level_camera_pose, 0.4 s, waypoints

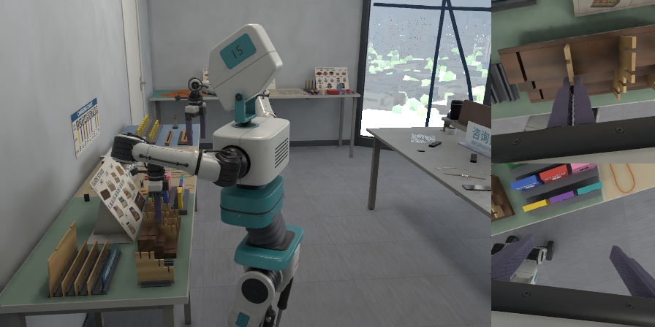R -231 540 2042, 0 100 0, 34 0 94, 128. L -344 749 1614, 0 100 0, -8 0 100, 4. Base. Camera 864, 0 31 95, 100 0 0
R442635760500600500534500594128 L414687654500600500492500600004 B500500500

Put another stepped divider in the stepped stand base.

L414689654500600500492500600022
